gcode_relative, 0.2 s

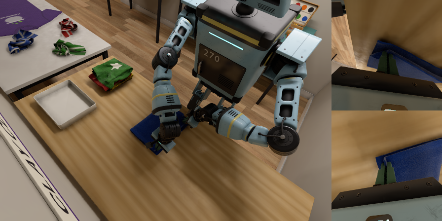R 527 17 26, 5 -21 -98, 0 -98 21, 3. L 296 9 28, -1 -51 -86, 96 22 -14, 3. Base. Camera 857 271 844, -51 -37 -78, -68 73 10

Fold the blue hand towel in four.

T1 G91 G1 X-0.8 Y0.4 Z-0.5 A0.1 B0.1 C0.0 S12.9
T2 G91 G1 X0.0 Y0.0 Z0.0 A-0.2 B-0.2 C0.0 S11.5
